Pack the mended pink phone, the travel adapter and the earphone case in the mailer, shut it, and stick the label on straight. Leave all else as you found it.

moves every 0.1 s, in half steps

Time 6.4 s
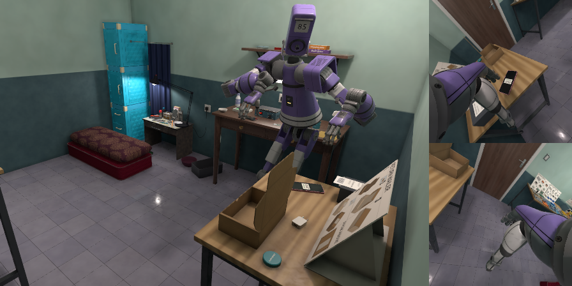C522 R556607606500600500422500438096t515488623i521606624m504606625r487607622e529583676 L644611538500600500578500562096t515512623i521394624m504394625r487393622e709597598

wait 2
Li501500500r500511501
Li502500500m501500500r500542494
Li502500500m502500500r502563467
Lr503551448
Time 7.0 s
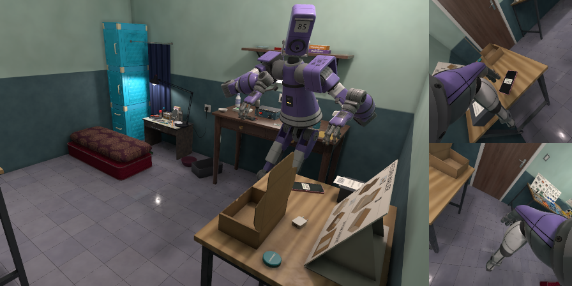C522 R556607606500600500422500438096t515488623i521606624m504606625r487607622e529583676 L644611538500600500578500562096t515512623i523395624m505394625r488437613e709597598

Lr503523456
hold
Lr500500492
Lr500500496
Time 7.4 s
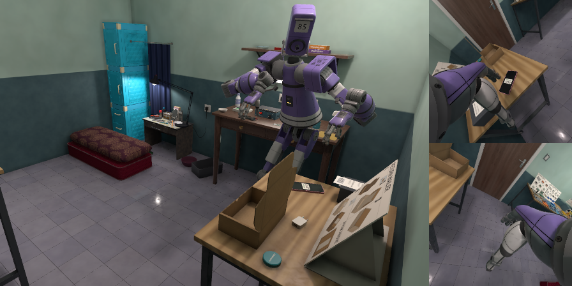C522 R556607606500600500422500438096t515488623i521606624m504606625r487607622e529583676 L644611538500600500578500562096t515512623i523394624m506394625r490460570e709597598

hold
Ri501500500r500489501
Ri502500500m501500500r500458494
Ri502500500m502500500r502437467
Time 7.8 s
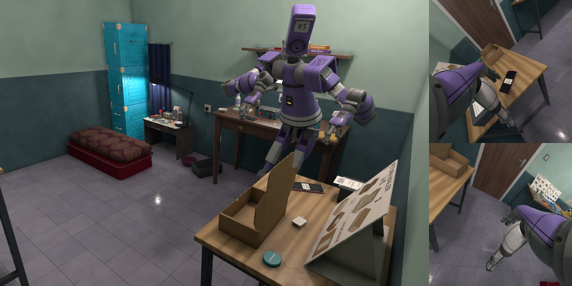C522 R557607606500600500422500438096t515488623i522605624m504606625r487590622e529583676 L644611538500600500578500562096t515512623i523394624m506394625r490460567e709597598

Rr503449447
Rr502478457
Rr501496479
Rr500499493
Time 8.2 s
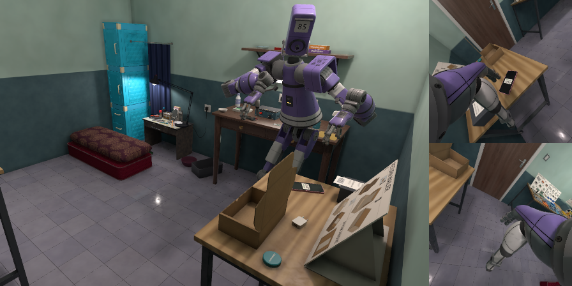C522 R556607606500600500422500438096t515488623i523606624m506606625r490540571e529583676 L644611538500600500578500562096t515512623i523394624m506394625r490460567e709597598

Rr500500495
R500490500e516518500 L500492500
R500474500498500502500e529520502 L500476500498500502500e502480500
R500464500e533504507 L500464500e504468499
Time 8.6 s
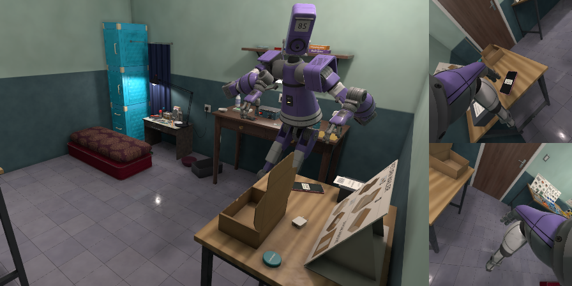C522 R556604606500600499422499438096t515488623i523606624m506606625r490540566e532586676 L644609538499600499578501562096t515512623i523394624m506394625r490460567e710595598

R500470500e530492510 L500470500e502466500
R500490500502500498500e524502510 L500488500502500498500e502478500
R500506500e515510506 L500502500
hold
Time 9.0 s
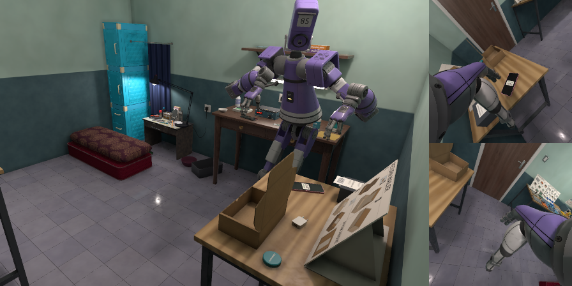C522 R556601606500600500422500438096t515488623i523606624m506606625r490540566e537585678 L644605538500600500578500562096t515512623i523394624m506394625r490460567e710591598

hold
hold
R485502519500498500500t500501500i500499500m500499500e481490523
R467506537500496500500t500505501i500495501m500498500e462478555 L500500500
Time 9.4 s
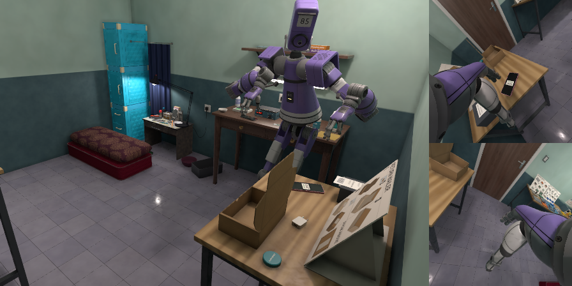C522 R556601606500600500422500437096t515488623i523605624m506606625r490540566e536585679 L644605538500600500578500562096t515512623i523394624m506394625r490460567e710591598

R447510561500494500500t500514504i500490503m500493501r500501498e445462590
R436512573502492498500t500505501i501496501m500498500r501500500e452466611
R430514582502492498500m500496500r500500501e467478625
R428514584502492498500t500502501i500500499m500499500r500500501e482484632
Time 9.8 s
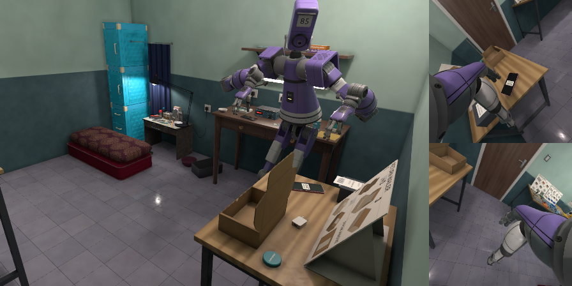C522 R543604621501600500425501433089t515496625i524598626m506602626r490540566e526579700 L644605538500600500578500562096t515512623i523394624m506394625r490460567e710591598

R426516586502492498500t500500499i500501499e491478635
R426514586500492498500t500503500i500497500m500496500
R431514588500492500500t500500499i500496500
R435512587500492500500t500502499i500495500m500494499
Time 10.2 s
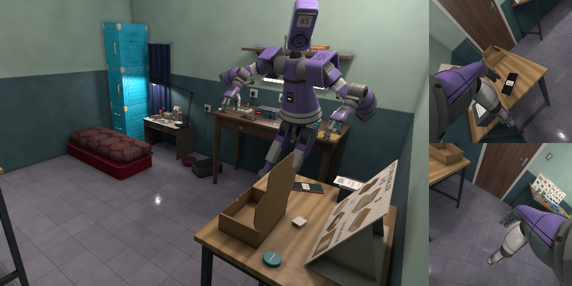C522 R529607639501600501429501429084t515498625i524596626m506597626r490541566e526574728 L644605538500600500578500562096t515512623i523394624m506394625r490460567e710591598

R435514589500492500500t500503500i500496500
R433514591500492500500t500504500i500496500m500495500
R436512593500492500500t500505500i500496500m500495500
R438512593500494500500i500496500m500495501
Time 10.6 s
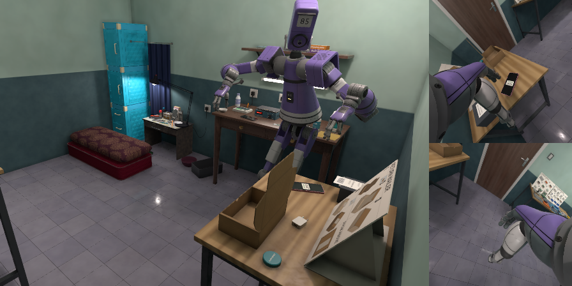C522 R515610657501600501434502425074t515502625i524591626m506592625r490541566e533562751 L644605538500600500578500562096t515512623i523394624m506394625r490460567e710591598

R438512593498494502500t500501500i500499500m500499500
R440512592498492502500t500510500i500495500m500495500r500500498
R441512590498492500500t500501500i500499500m501499500r500499500
R445510586500494500500t500505500i500498500m500497500r500499500
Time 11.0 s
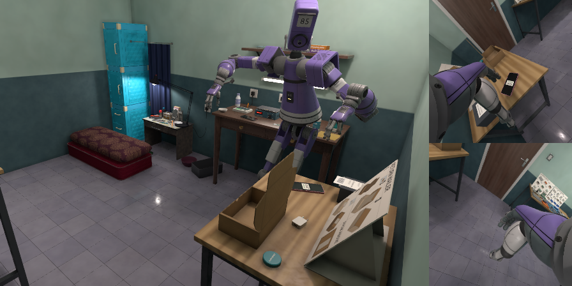C522 R503612676500600500438500421063t515509625i524586626m506587625r490540565e542547764 L644605538500600500578500562096t515512623i523394624m506394625r490460567e710591598

R456508568500496500500t500496500i500502500m500501500r500500501
R469506547500496502500m500501500
R485504523
hold
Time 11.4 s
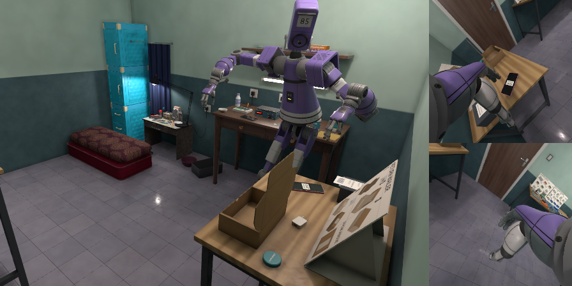C522 R496613686499600500440500420067t515506625i524588626m506588625r490540566e546542768 L644605538500600500578500562096t515512623i523394624m506394625r490460567e710591598

R498500500
hold
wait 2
B501499502
B503497505
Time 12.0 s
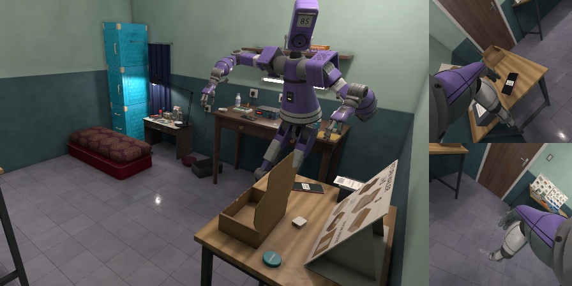C522 R496613686499600500440500420068t515505625i524588626m506588625r490540566e545542767 L644605538500600500578500563096t515512623i523394624m506394625r490460567e710591598

B506494509
B509492512
B512490516
B514488520
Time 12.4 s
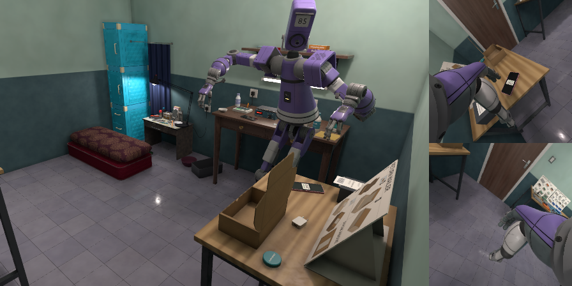C522 R490613681499600500444500417068t515505625i524588626m506588625r490540566e538542765 L644605539500600500576500566096t515512623i523394624m506394625r490460567e708591601

B516485524
B518483527
B521481531
B524480534
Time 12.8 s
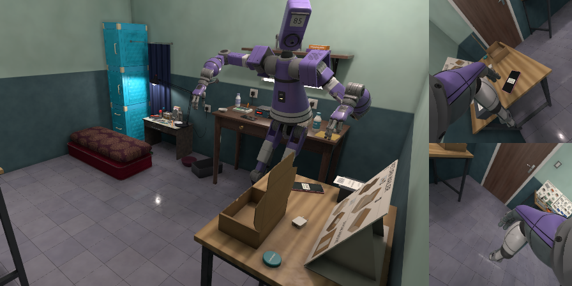C522 R480613670499600500450500413068t515505625i524588626m506588625r490540566e522542758 L645605541500600500570500571096t515512623i523394624m506394625r490460567e704591607

B526478538
B528476540
B530473543
B533471547
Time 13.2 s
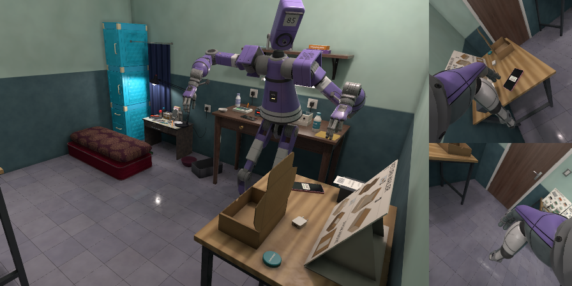C522 R466613652499600500461500408068t515505625i524588626m506588625r490540566e498542745 L645605543500600500561501579096t515512623i523394624m506394625r490460567e696591616

B535471549
B537469552
B539468555
B539467556
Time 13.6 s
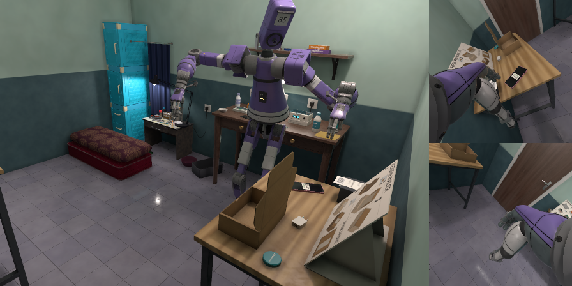C522 R451613627499600500475500403068t515505625i524588626m506588625r490540566e470542724 L645605546500600500548500587096t515512623i523394624m506394625r490460567e685591626

B541466558
B542465560
B543464561
B544463563
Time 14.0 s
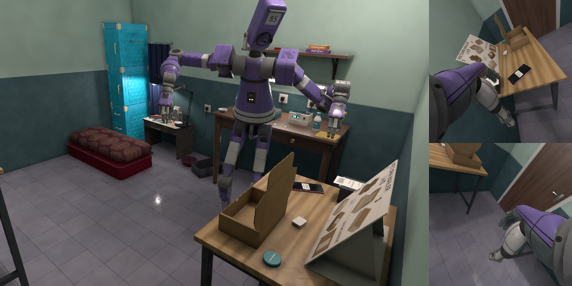C522 R440613596499600500492500400068t515505625i524588626m506588625r490540566e443542695 L645605549500600500533501594096t515512623i523394624m506394625r490460567e671591635

B547461566
B548460567
B548461566
B547461566
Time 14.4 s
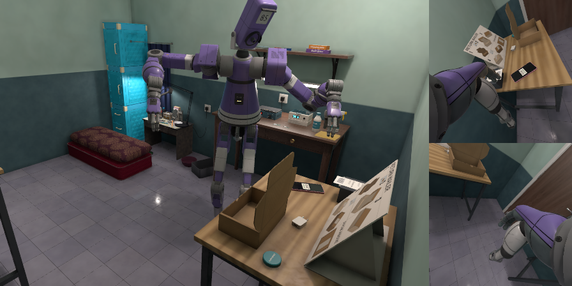C522 R433614560499600500511500401068t515505625i524588626m506588625r490540566e417542658 L643605553500600500514500599096t515512623i523394624m506394625r490460567e653591642

B548461568
B548460569
B548460568
B549460568
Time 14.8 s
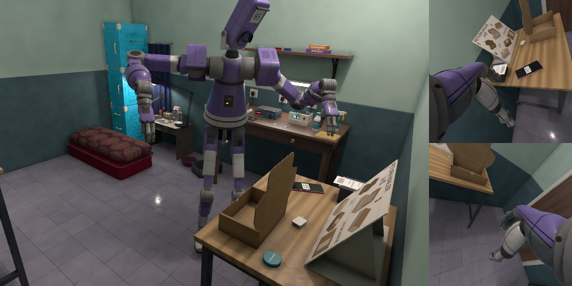C522 R434613523499600500531500405068t515505625i524588626m506588625r490540566e399542616 L641605557500600499495501600096t515512623i523394624m506394625r490460567e633591645

B549460568
B548461567
B547461566
B547461567
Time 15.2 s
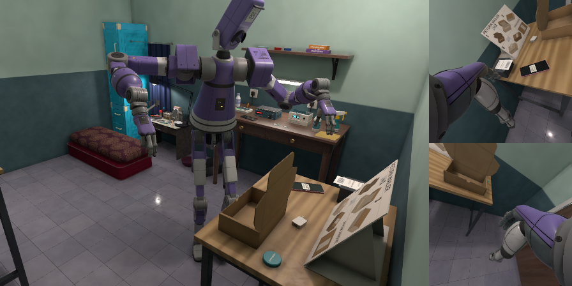C522 R442613487499600500548500412068t515505625i524588626m506588625r490540566e390542571 L639605560500600500476501597096t515512623i523394624m506394625r490460567e614591645

B545462564
B545462564
B544463562
B542465560
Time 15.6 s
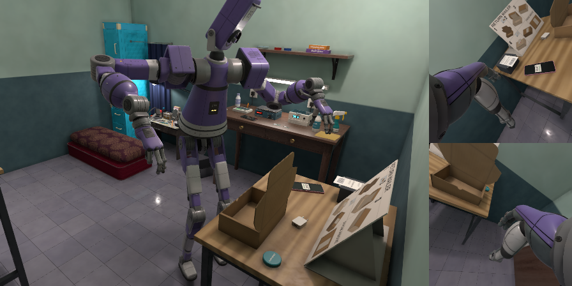C522 R455613455499600500563500422068t515505625i524588626m506588625r490540566e389542528 L636605562500600500459500591096t515512623i523394624m506394625r490460567e596591642

B542466559
B540467556
B538468553
B535470550
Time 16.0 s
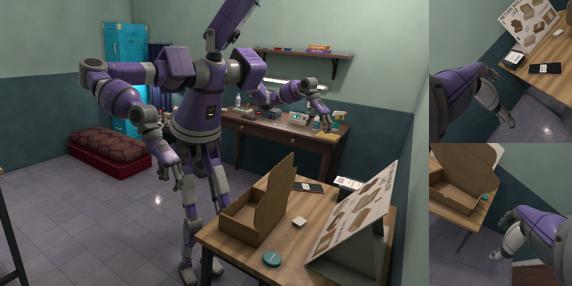C522 R472614429499600500575500433068t515505625i524588626m506588625r490540566e395542490 L633605563500600500445500583096t515512623i523394624m506394625r490460567e581591636

B533471548
B532473546
B530474543
B528476541
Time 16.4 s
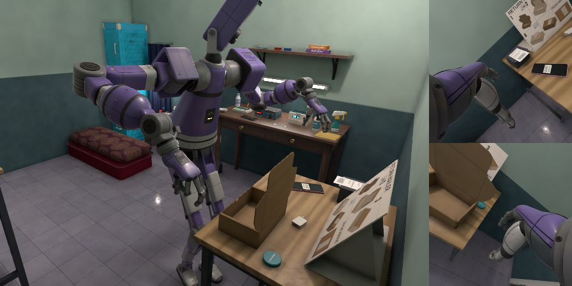C522 R488613410499600500583500444068t515505625i524588626m506588625r490540566e404542460 L631605564500600500434500576096t515512623i523394624m506394625r490460567e569591629

B525478536
B523480533
B521482529
B518484526
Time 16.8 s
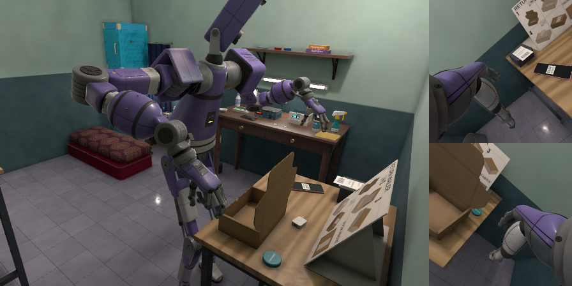C522 R500613400500600500587500451068t515505625i524588626m506588625r490540566e414542439 L629605565500600500428500570096t515512623i523394624m506394625r490460567e561591623

B515486523
B513488519
B510491515
B508493511
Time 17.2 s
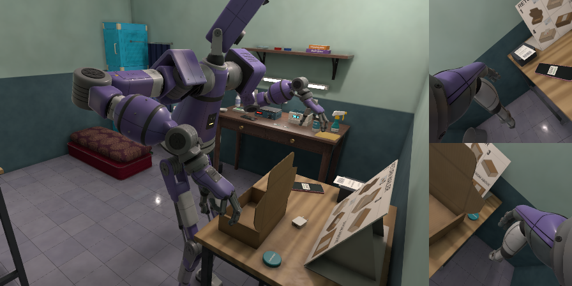C522 R509613392500600500590500456068t515505625i524588626m506588625r490540566e420542427 L628605565500600500424500565096t515512623i523394624m506394625r490460567e557591620

B505495508
B503497504
hold
hold
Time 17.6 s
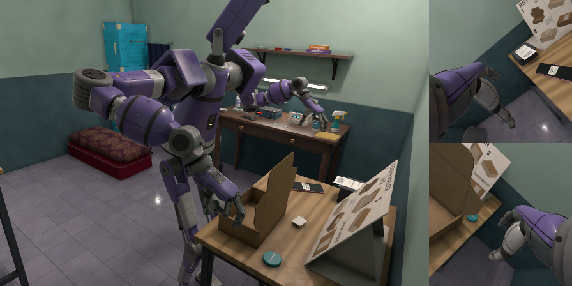C522 R511613391500600499590500457068t515505625i524588626m506588625r490540566e422542424 L628605565500600500424500565096t515512623i523394624m506394625r490460567e556591618

hold
E491505
E467518
E433537
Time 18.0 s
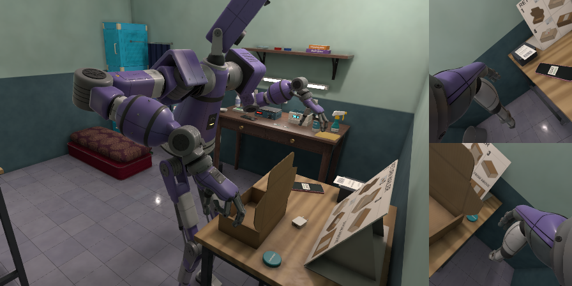C522 R510613391500600499590500457068t515505625i524588626m506588625r490540566e422542424 L628605565500600500424500565096t515512623i523394624m506394625r490460567e556591618

E399556
E373571
E362576
E367573
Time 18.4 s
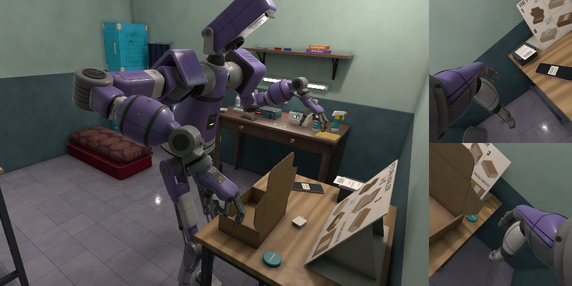C522 R511613391500600499590500457068t515505625i524588626m506588625r490540566e422542424 L628605565500600500424500565096t515512623i523394624m506394625r490460567e556591618

E388562
E420544
hold
hold
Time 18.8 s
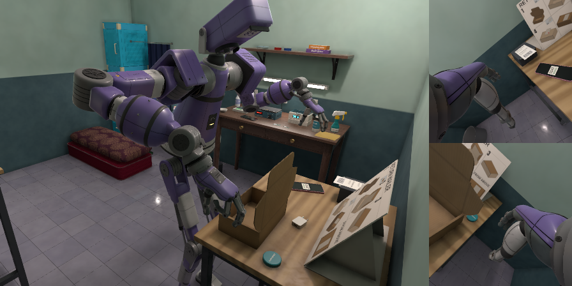C522 R511613391500600499590500457068t515505625i524588626m506588625r490540566e422542424 L628605565500600500424500565096t515512623i523394624m506394625r490460567e556591618

hold
hold
hold
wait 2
L494514482500510500500t500499500i501501500m500501500
